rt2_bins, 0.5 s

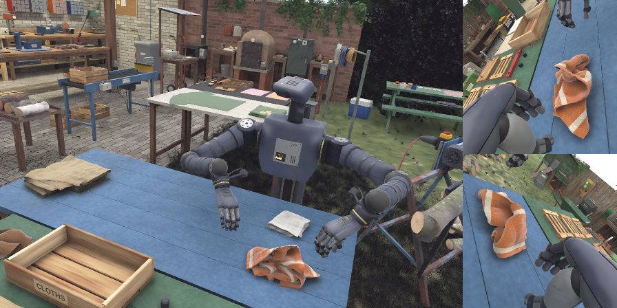R 603 -74 899, 15 14 -98, 71 67 21, 44, tips 15 17 124, 21 77 125, 4 77 125, -13 77 121, -28 80 109. L 639 283 945, 2 -6 -100, -55 83 -6, 35, tips 16 -24 123, 21 -73 125, 4 -76 125, -12 -77 122, -27 -79 109. Base. Camera 1618 286 1621, -87 -33 -38, -38 92 9

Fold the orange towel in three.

0 173 147 124 127 129 133 137 128 128 128 128 128 128 128 128 128 128 128 128 128 128 128 122 158 106 118 118 102 136 128 128 128 128 128 128 128 128 128 128 128 128 128 128 128 128 128 128
